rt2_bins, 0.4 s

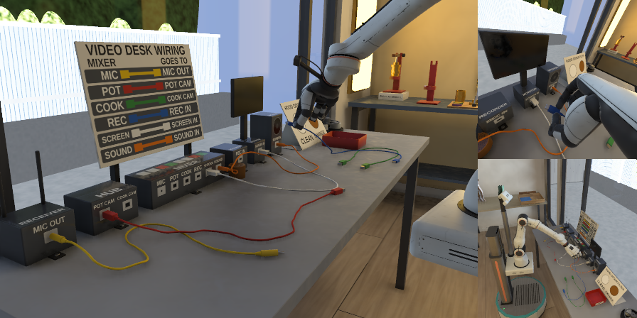R 664 -92 139, 37 16 -92, 58 -81 9, 2, tips 24 49 154, 26 82 156, 9 64 89, -14 60 79, -31 59 72. Base. Camera -90 1000 372, 65 -72 -25, -74 -67 0

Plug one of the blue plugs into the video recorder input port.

0 154 188 100 143 131 88 255 128 128 128 128 128 128 128 128 128 128 128 128 128 128 128 128 128 128
